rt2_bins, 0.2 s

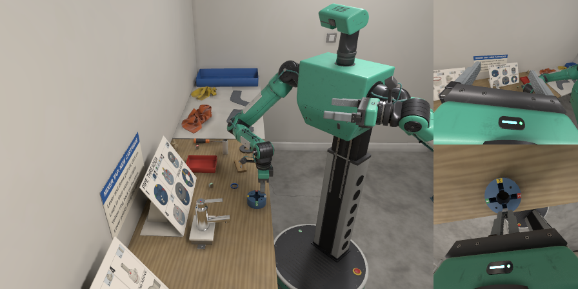R 392 -111 939, -1 0 -100, -67 -74 0, 11. L 481 241 1492, 42 -91 -7, -91 -41 -7, 110. Base. Camera 1274 736 1899, -51 -69 -51, -79 61 -4

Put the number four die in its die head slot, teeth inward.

0 129 128 127 128 128 128 254 128 128 128 128 128 128 0 128 128 128
